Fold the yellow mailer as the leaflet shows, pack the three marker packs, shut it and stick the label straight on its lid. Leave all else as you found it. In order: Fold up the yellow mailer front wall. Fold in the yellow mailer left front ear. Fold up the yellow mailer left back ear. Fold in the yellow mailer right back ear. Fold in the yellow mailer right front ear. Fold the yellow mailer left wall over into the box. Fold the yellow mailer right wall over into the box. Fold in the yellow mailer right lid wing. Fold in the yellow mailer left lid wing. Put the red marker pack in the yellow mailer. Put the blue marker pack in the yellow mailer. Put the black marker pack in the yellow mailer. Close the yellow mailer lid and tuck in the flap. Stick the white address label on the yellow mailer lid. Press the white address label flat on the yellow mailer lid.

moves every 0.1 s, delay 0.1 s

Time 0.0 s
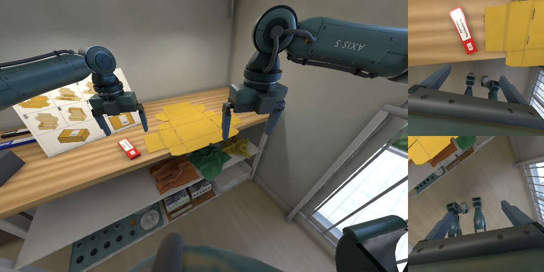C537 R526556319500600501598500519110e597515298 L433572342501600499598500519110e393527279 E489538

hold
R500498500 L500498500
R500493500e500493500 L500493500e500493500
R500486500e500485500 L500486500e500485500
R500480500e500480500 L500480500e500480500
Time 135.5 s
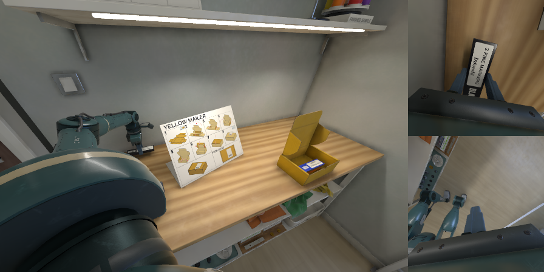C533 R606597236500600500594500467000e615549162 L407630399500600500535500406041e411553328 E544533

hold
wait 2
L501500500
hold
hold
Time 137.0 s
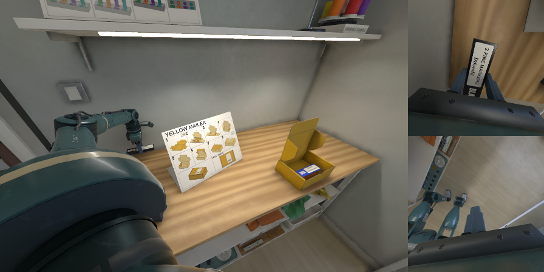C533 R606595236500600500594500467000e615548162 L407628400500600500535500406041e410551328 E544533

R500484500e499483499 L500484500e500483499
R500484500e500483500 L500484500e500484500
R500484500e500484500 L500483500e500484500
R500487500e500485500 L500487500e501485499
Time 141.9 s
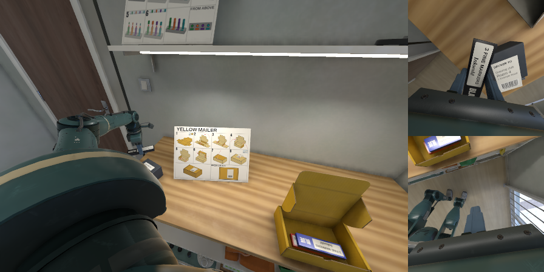C533 R606597236500600500594500467000e617549163 L407631400500600500535500406041e411553326 E544533

B508468528
B509466530
B509464532
B509464532
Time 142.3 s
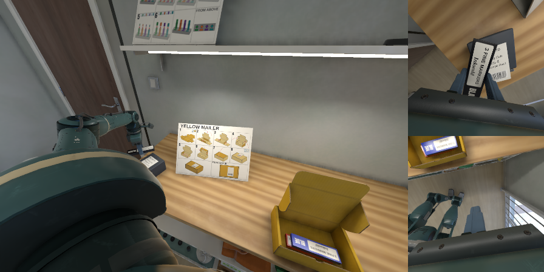C533 R606597236500600500594500467000e618549163 L407631400500600500535500406041e411553326 E544533

B509465531
B509466530
L500500500 B508468529
B508471526
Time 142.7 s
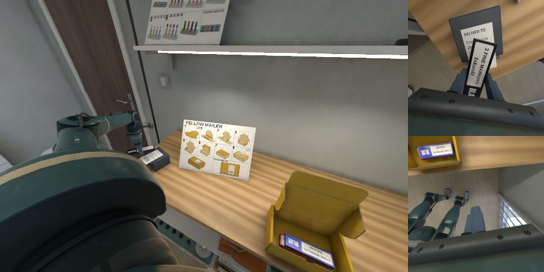C533 R606597237500600500594500467000e617549163 L407631400500600500535500406041e411553326 E544533

B507474523
B505479519
B504484515
B503488510
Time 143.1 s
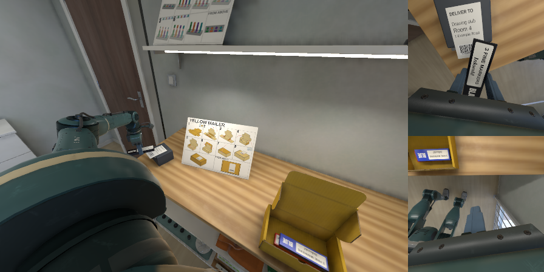C533 R606597237500600500594500467000e616549163 L407630400500600500535500406041e410553327 E544533

B501494505
hold
hold
hold
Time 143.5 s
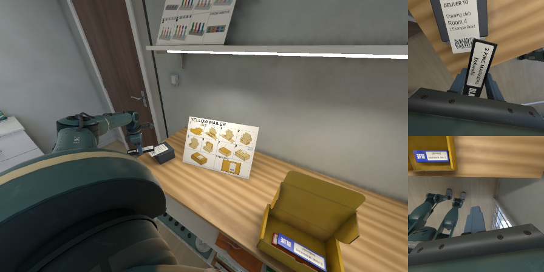C533 R606597237500600500594500467000e615549162 L407631400500600500535500406041e411553328 E544533

hold
hold
hold
hold
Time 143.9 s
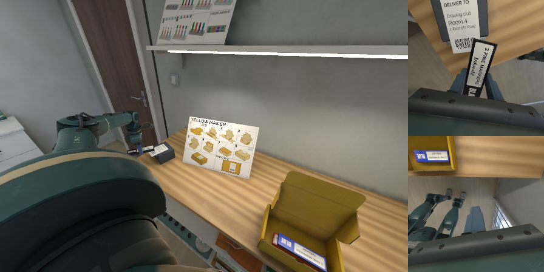C533 R606597236500600500594500467000e615549162 L407631400500600500535500406041e411553328 E544533

E492505
E469517
E436535
E404553
E381566
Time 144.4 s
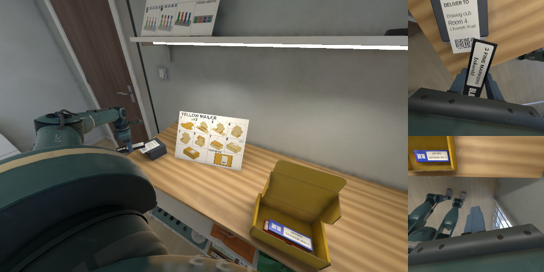C538 R603595254500600500598500482000e624547183 L380628383500600500549500413041e395551313 E535539

E373570
E381565
E405552
E440532
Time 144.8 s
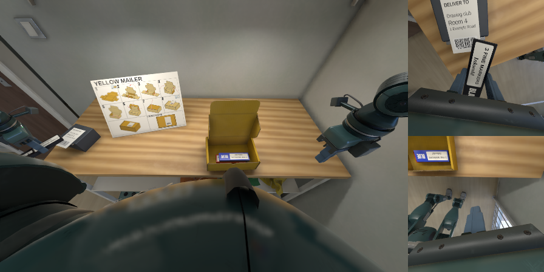C555 R574588307500600500594500534000e628540255 L316622306500600500587500450041e365544253 E504555

hold
hold
hold
hold
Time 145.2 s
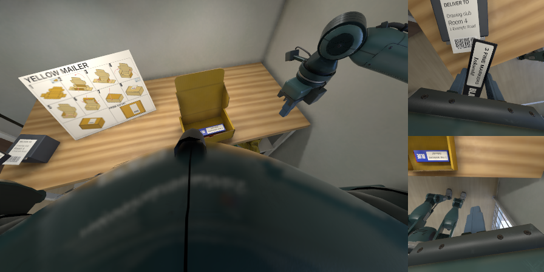C560 R561586318500600500588500548000e623538276 L307620279500600500593500464041e363542234 E496560

hold
hold
L520490505497507497500
L541480509495514495500
L550475510495516494500
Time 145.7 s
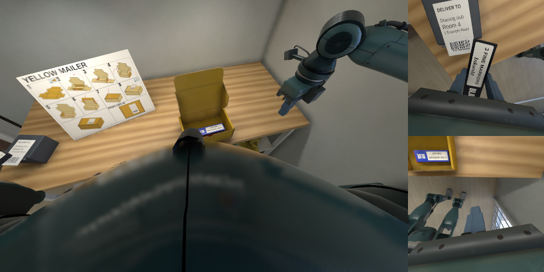C560 R561586319500600500588500548000e623538276 L315616281503600496589495454041e363538230 E496560

L550477510495515493500
L551480510496514494500
L552482509497513495500
L553483509498511495500
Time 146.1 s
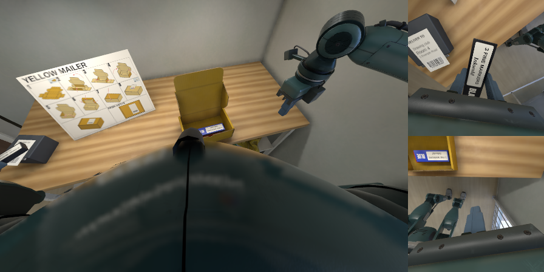C560 R561586319500600500588500548000e622538276 L337607285510599489577485437041e363530226 E496560

L553485509499510495500
L554488509500509496500
L553489509500509497500
L553489509501508497500
